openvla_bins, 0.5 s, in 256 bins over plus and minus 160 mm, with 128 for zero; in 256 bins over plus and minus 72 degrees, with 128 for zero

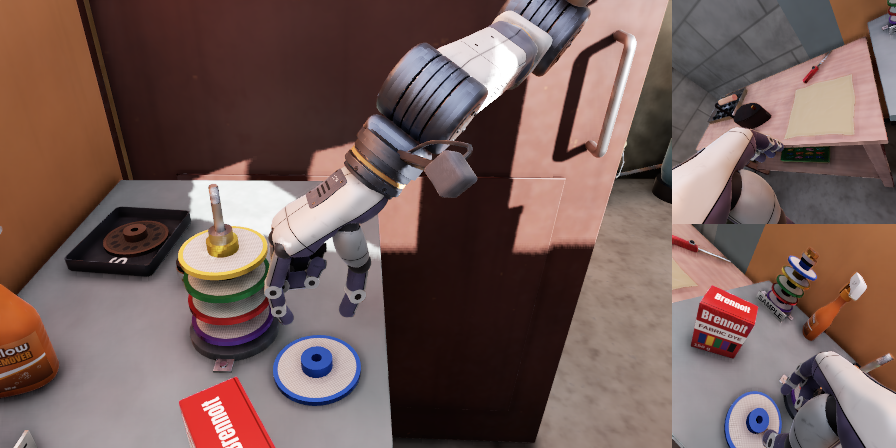R -19 82 491, 0 88 47, -98 9 -16, 28, tips 15 17 124, 15 77 126, 6 44 74, -10 40 66, -21 39 60. L 248 172 83, 1 85 52, 85 -29 45, 96, tips 15 12 123, 21 -106 124, 4 -106 125, -13 -107 122, -28 -104 102. Base. Camera 410, -1 -85 -52

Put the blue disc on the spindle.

128 147 139 132 122 125 75 128 128 128 128 128 128 128 128 128 128 128 128 128 128 128 128 128 128 128 128 128 255 128 128 128 128 128 128 128 128 128 128 128 128 128 128 128 128 128 128
